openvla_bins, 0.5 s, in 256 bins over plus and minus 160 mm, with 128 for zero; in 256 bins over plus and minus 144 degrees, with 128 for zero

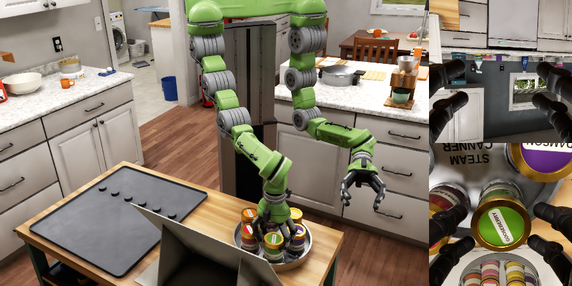R 177 290 1132, 5 88 47, 80 24 -55, 63, tips 18 -39 147, 18 40 146, -18 36 146, -18 -36 146. L 459 179 1168, -25 73 -63, 96 9 -27, 68, tips 18 42 146, 18 -42 147, -18 -42 147, -18 42 146. Base. Camera 883, -5 -89 -46

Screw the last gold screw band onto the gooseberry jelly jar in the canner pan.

127 106 118 128 128 128 143 128 131 129 128 125 128 128 126 128 128 130 128 128 128 128 128 128 128 137 128 128 128 128 128 128 128 128 128 128 128 128 128 128 128
